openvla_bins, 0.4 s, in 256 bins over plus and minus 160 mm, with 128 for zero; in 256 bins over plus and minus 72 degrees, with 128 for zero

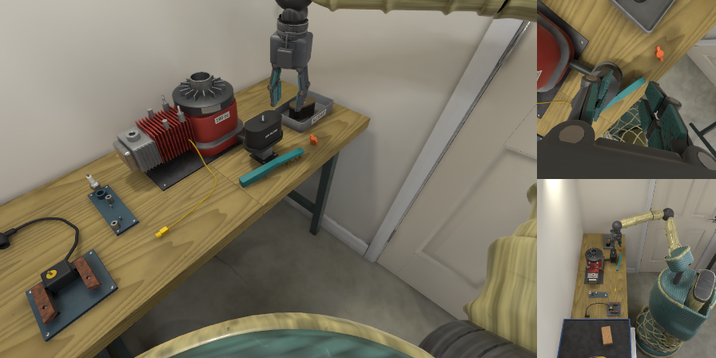R 49 -201 652, 0 69 72, 94 25 -24, 51. Base. Camera 502, 0 -69 -72

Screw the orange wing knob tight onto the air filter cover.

186 135 168 128 96 94 116 128 128 128
